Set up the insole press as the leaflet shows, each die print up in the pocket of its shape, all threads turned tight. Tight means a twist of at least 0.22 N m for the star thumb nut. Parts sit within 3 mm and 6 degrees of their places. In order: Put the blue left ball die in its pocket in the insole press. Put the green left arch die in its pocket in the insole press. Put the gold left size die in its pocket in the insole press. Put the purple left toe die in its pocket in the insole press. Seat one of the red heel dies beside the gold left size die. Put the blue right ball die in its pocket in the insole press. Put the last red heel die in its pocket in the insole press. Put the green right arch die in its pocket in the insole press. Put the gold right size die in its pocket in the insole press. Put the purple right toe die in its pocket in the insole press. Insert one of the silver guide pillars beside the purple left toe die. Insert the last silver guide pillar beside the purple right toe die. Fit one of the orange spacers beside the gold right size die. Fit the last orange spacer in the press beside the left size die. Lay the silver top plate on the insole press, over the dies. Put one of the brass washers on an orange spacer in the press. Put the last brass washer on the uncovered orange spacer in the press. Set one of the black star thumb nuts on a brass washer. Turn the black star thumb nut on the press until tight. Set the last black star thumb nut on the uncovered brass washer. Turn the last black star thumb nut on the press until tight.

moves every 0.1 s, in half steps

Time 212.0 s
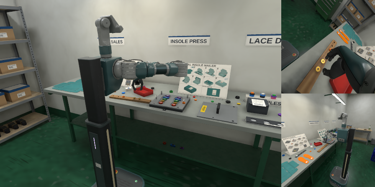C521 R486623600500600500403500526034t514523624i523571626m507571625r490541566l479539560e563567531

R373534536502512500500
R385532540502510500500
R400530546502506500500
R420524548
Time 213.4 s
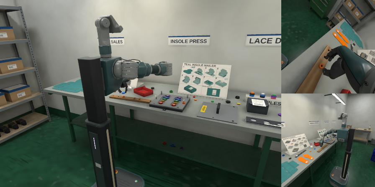C521 R454633616499600501405499530034t514523624i523571626m507571625r490541566l479539560e543574562

hold
hold
hold
R498514500498500498500
R498528500
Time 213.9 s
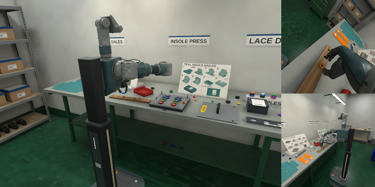C521 R454634616499600501405499530034t514523624i523571626m507571625r490541566l479539560e543574562

R498534500
R500534498
R498530498
R498526498t501502500i500497500m500498500
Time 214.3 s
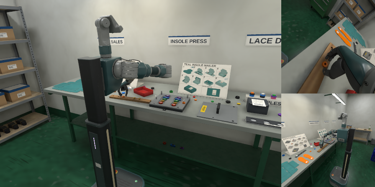C521 R454641616500600500405500530034t514523624i523571626m507571625r490541566l479539560e542578562

Rt501507500i500491500m500492500
R498504500t500511500i500488500m500488500
Rt500510501i500491500m500489500
Rt500505500i500493499m500495500
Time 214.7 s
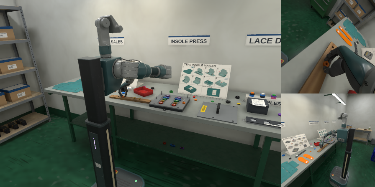C521 R454643616500600500405500530016t515531625i524562626m507561626r490541566l479539560e542579562

Rt500501499i500496499m499499499
Rt501508497i499494498m499497498r500500498l500500498
Rt502515495i498492497m499494497r500500497l500500497
R498498500t502516495i498492497m500494497r500500497
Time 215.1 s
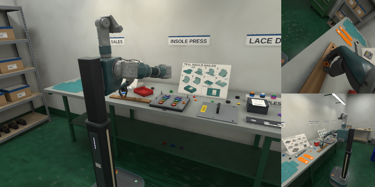C521 R454643616500600500405500530014t515531624i524561626m506560625r490541564l479539558e542579562

R500480498t502514496i498491497m500494498r500500497l501501497
R505458495r500500497
R528438486500502500500r500500497l501501498e529460480
R553428473t501514496r500500497l500500498
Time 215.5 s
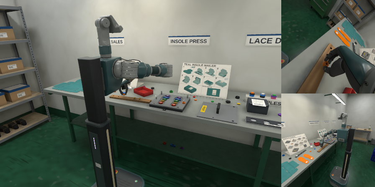C521 R457636615500600500405500531014t515532624i524561626m506559625r490541561l479540555e545575560

R580434460500502500500t501515495i499490497l500500498
R595452449t501516495m500494497r500501497l500500498
R604466445l500501498e561482401
R608472448498496500500t502516495m500493497e553484397
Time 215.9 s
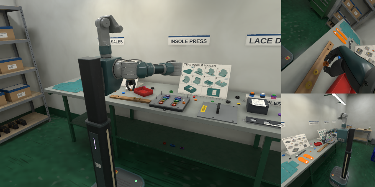C521 R477625605500600501405500532013t515532624i525560626m506559625r490541557l479541552e558568542

R611478453r500501499l500501499e543488399
R613486459500496500500e534492399
R616494466
R615500472
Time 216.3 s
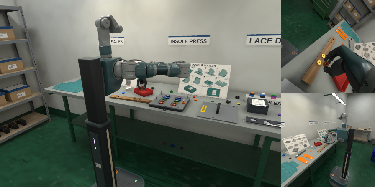C521 R498621597500600501404499529013t515532624i525560626m507559625r490542556l478541551e565567521

R604510476
R589516479
R572522481
R557526484e502498472
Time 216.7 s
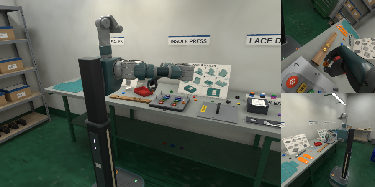C521 R521624592500600501404499529013t515532624i525560626m507559625r490542556l478541551e566568509

R542526487500502500500e501500478
R527522490
R514514493
hold
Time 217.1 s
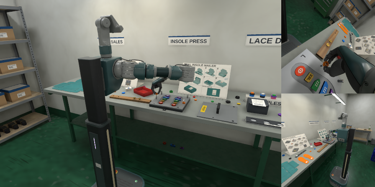C521 R528629589499600501405499530013t515532624i525560626m507559625r490542556l478541551e566568506

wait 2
R496500499
R496500499
R494502501
R493504503
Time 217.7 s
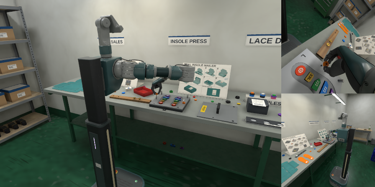C521 R528629590499600501405499530013t515532624i525560626m507559625r490542556l478541551e566568506

R493506503t503517495i497490497m499494498r499501499
R495506503
R495504503
R498504502
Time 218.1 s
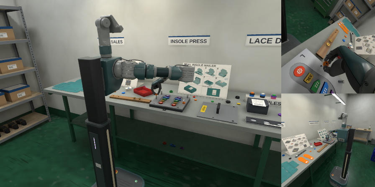C521 R527631590499600501405499530013t516533624i524561626m506559625r490543556l478542551e566569507

R498506500t501513496m500495498
R498506500t501510497i499490497m501496498
R496506499500500498500
R496504499
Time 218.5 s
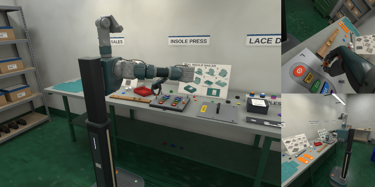C521 R527632591500600501405499530014t516531624i524561626m507559625r490543556l478542551e566570507

R496502499t501512496i498491497
R498500500
hold
hold
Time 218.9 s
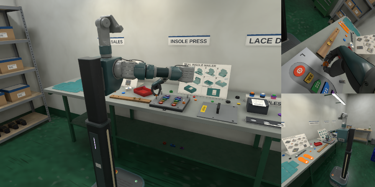C521 R527633591500600501405500530014t516531624i524560626m507559625r490543556l478542551e566570508

R498508500
R496516499
R496526499
R498528498
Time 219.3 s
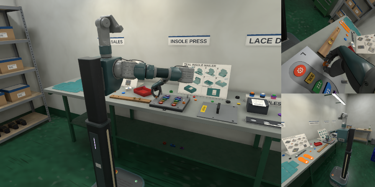C521 R527637591500600501405500530014t516531624i524560626m507559625r490543556l478542551e566571508

R498526498
R498518500t500509498i499494498m500497499
R498510500t500503499i500498499m500499499
Rt500499500i500501500m500501500
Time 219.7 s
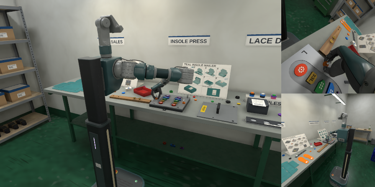C521 R527640591500600501405500530015t515531624i524561626m507560625r490543556l478542551e566573508

Rt500499500m500501500
Rt500498500i499502500m500502500
Rt500498500i500502500m500502500
Rt500495500i500507500m500507500r500499501l500499501
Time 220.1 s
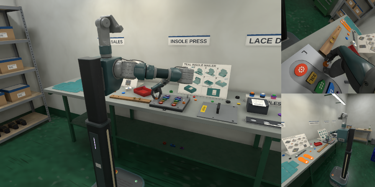C521 R527640590500600501405500530020t515528624i524564626m507563625r490543556l478542551e566573508

Rm500507500r500499502l500499504
Rt500498500i500504499r500498506l500499503
Rr500499504l501499506
R496498499r501497504l501499504
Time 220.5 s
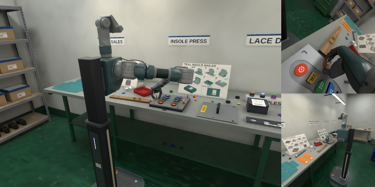C521 R527640590500600501405500530029t515525624i524569625m507569625r490541561l478540557e566573508

R496488499r500498503l501499504
R498474500m499500500r500499503
R498460500
R498454498500502500500t500496500i500503500m500503500r500501501
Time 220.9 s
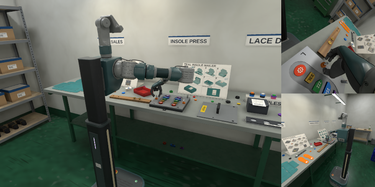C521 R528634590500600501405500530029t515525624i524569625m506569625r490539564l479539559e566571508

R511458496500514500500r500501501e504476482
R530466492500530500500r500501501
R556468486500550500500m500501500r500501501
R576468482500566500500
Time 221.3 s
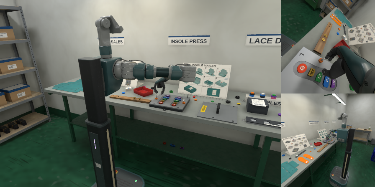C521 R536627589500600501416500555036t515521624i524572625m507572625r490540566l479539559e567567500

R586470480500574500500
R587472478500576498500
R587474478500576498500
R587476476500576498500
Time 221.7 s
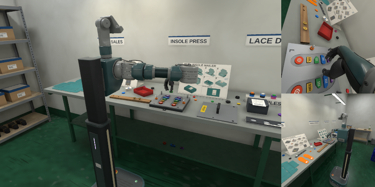C521 R556621584501600500457500591036t515521624i524572625m506572625r490540566l479539559e564563483

R590478473498576500500
R590480471498578500500
R590484471498578498500
R591486469498576498500
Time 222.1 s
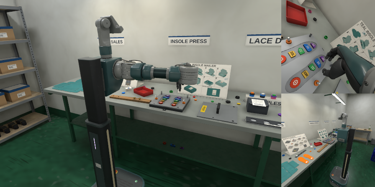C521 R575618578501600498512501599036t515521624i524572625m506572625r490540566l479539559e561561474

R592488465498576498500
R590492462498578500500
R586494462498578500500
R585496459496578499500
